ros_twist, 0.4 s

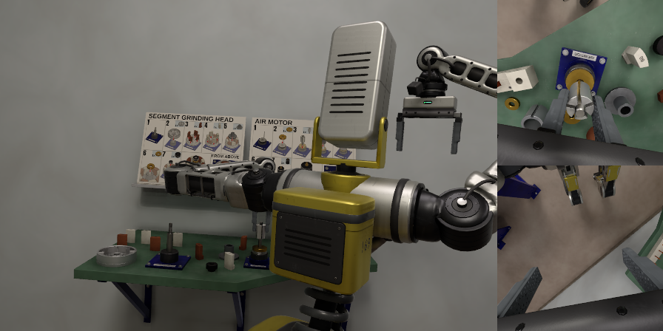R 255 -115 424, 0 0 -100, 0 100 0, 110. L 301 380 126, 0 0 -100, -51 86 0, 31. Base. Camera -714 -283 418, 81 58 -7, 58 -81 5

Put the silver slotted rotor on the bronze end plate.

right_twist: {linear: {x: 0.000, y: 0.000, z: 0.000}, angular: {x: 0.00, y: 0.00, z: 0.00}}
right_gripper: {position: 0.110}
left_twist: {linear: {x: 0.001, y: 0.000, z: -0.045}, angular: {x: 0.00, y: 0.00, z: 0.00}}
left_gripper: {position: 0.001}
cmd_vel: {linear: {x: 0.000, y: 0.000}, angular: {z: 0.000}}
